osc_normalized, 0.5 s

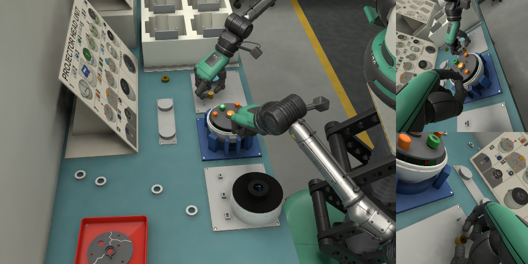R 507 -157 813, 0 0 -100, 78 62 0, 12, tips 17 28 106, 17 66 108, 6 43 74, -10 41 66, -21 39 59. L 403 138 928, 3 -4 -100, -43 90 -5, 0, tips 33 -78 95, 29 -110 122, 5 -40 64, -10 -37 59, -22 -38 55. Base. Camera 502 860 1672, 3 -71 -71, -100 -4 0

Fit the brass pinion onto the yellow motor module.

[0.000, 0.000, 0.000, 0.000, 0.000, 0.000, 0.95, 0.006, 0.033, 0.000, 0.011, -0.058, 0.006, 0.000, 0.000, 0.000, 0.000, 0.000, 0.000, 0.000, 0.000, 0.000, 0.000, 0.000, 0.000, 0.000, 0.000, 0.000, 1.00, 0.000, 0.000, 0.000, 0.000, 0.000, 0.000, 0.000, 0.000, 0.000, 0.000, 0.000, 0.000, 0.000, 0.000, 0.000, 0.000, 0.000, 0.000]
